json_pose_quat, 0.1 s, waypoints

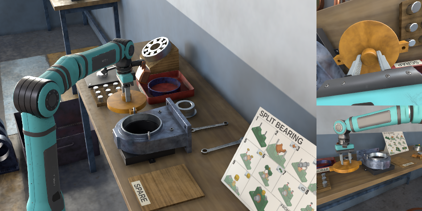R 594 323 97, -1 -1 -100, 25 97 -1, 43. Camera -222 -1222 1054, 46 73 -50, 83 -56 -5
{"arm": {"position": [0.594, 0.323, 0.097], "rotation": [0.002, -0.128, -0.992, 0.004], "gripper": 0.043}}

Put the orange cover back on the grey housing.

{"arm": {"position": [0.595, 0.322, 0.165], "rotation": [-0.001, -0.129, -0.992, -0.001], "gripper": 0.033}}
